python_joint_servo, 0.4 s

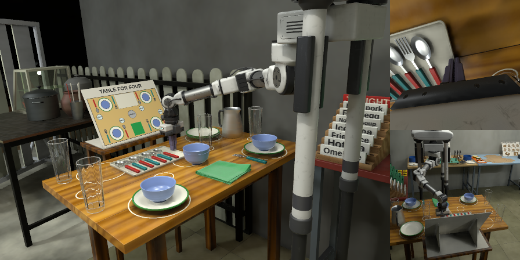R joints 36 84 -102 71 -92 77 34, 853 -3 759, 0 0 -100, 3 -100 0, 3. Torso joints 634. Base. Camera -231 838 1216, 71 -65 -27, -68 -73 -5
arm.servo_j([0.625, 1.459, -1.781, 1.236, -1.604, 1.337, 0.601])
arm.gripper.move(0.003)
torso.move(0.634)
base.move(0.000, 0.000, 0.000)

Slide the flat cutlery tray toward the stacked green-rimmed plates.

arm.servo_j([0.578, 1.444, -1.759, 0.960, -1.569, 1.341, 0.373])
arm.gripper.move(0.000)
